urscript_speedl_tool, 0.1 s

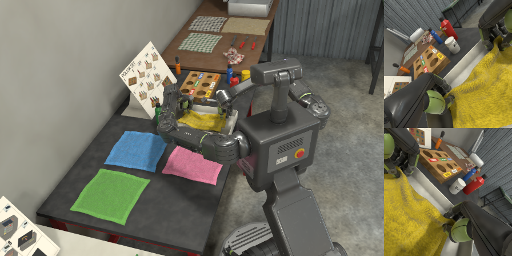R 90 1177 1593, 0 100 1, 9 -1 100, 0, tips 19 46 122, 27 59 126, 4 54 124, -13 51 122, -28 53 110. L -98 1174 1654, 0 100 1, -49 1 -87, 0, tips 22 -45 122, 25 -61 126, 4 -56 124, -13 -53 122, -28 -55 109. Base. Camera 1206, -4 61 79, 100 6 0

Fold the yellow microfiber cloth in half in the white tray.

speedl(in_tool([0.004, 0.010, -0.009, 0.00, 0.00, 0.00]), a=5) # right
rq_move(255) # right
set_thumb([-0.030, -0.210, 0.080]) # right
set_index([0.010, 0.150, 0.040]) # right
set_middle([0.000, 0.110, 0.020]) # right
set_ring([0.000, 0.090, 0.000]) # right
set_little([0.000, 0.080, 0.000]) # right
speedl(in_tool([0.000, 0.000, 0.000, 0.00, 0.00, 0.00]), a=5) # left
rq_move(255) # left
set_thumb([-0.020, 0.210, 0.090]) # left
set_index([0.010, -0.140, 0.050]) # left
set_middle([0.000, -0.090, 0.030]) # left
set_ring([0.000, -0.090, 0.000]) # left
set_little([-0.010, -0.070, 0.010]) # left
set_base([0.000, 0.000, 0.00])
